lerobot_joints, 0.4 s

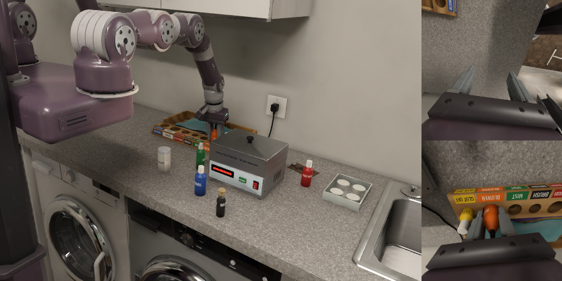R joints -8 88 -7 61 0 27 -1, 615 -115 59, 19 3 -98, -14 99 0, 32. L joints 17 12 44 92 0 32 73, 403 294 255, 0 0 -100, -100 1 0, 70. Torso joints 963. Base. Camera -423 -793 579, 76 51 -40, 57 -82 5
{"right_j1.pos": -7.5, "right_j2.pos": 88.2, "right_j3.pos": -6.9, "right_j4.pos": 60.5, "right_j5.pos": 0.2, "right_j6.pos": 27.1, "right_j7.pos": -0.6, "right_grip.pos": 34, "left_j1.pos": 17.0, "left_j2.pos": 12.2, "left_j3.pos": 43.9, "left_j4.pos": 92.3, "left_j5.pos": -0.1, "left_j6.pos": 31.8, "left_j7.pos": 72.6, "left_grip.pos": 75, "t1.pos": 963.2, "forward.pos": 0.0, "left.pos": 0.0, "turn_left.pos": 0.0}

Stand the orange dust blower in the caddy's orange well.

{"right_j1.pos": -7.5, "right_j2.pos": 89.6, "right_j3.pos": -6.9, "right_j4.pos": 59.1, "right_j5.pos": 0.2, "right_j6.pos": 27.1, "right_j7.pos": -0.6, "right_grip.pos": 32, "left_j1.pos": 17.0, "left_j2.pos": 12.2, "left_j3.pos": 43.8, "left_j4.pos": 92.2, "left_j5.pos": -0.1, "left_j6.pos": 31.9, "left_j7.pos": 72.6, "left_grip.pos": 75, "t1.pos": 963.2, "forward.pos": 0.2, "left.pos": -0.1, "turn_left.pos": 0.0}
